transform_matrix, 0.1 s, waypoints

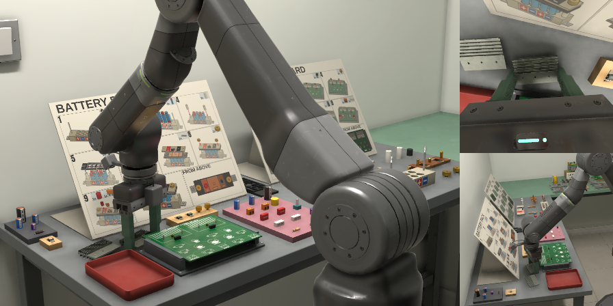R 615 -119 1, 0 0 -100, 9 -100 0, 68. Base. Camera -312 769 529, 60 -76 -27, -79 -62 -1
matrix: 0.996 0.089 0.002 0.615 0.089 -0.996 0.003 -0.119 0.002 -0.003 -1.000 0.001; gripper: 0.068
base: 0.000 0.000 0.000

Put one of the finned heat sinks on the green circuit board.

matrix: 0.997 0.084 -0.001 0.615 0.084 -0.997 0.001 -0.118 -0.001 -0.001 -1.000 0.007; gripper: 0.060
